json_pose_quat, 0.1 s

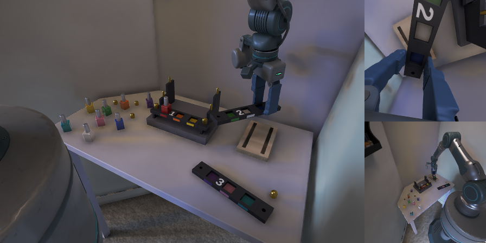R 625 -325 126, 9 -8 -99, 70 72 1, 43. Camera 7 -354 475, 73 35 -59, 42 -91 -1
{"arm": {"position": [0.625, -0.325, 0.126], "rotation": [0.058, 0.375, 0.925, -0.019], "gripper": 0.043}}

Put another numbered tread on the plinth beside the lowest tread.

{"arm": {"position": [0.610, -0.274, 0.147], "rotation": [0.045, 0.496, 0.867, -0.027], "gripper": 0.033}}
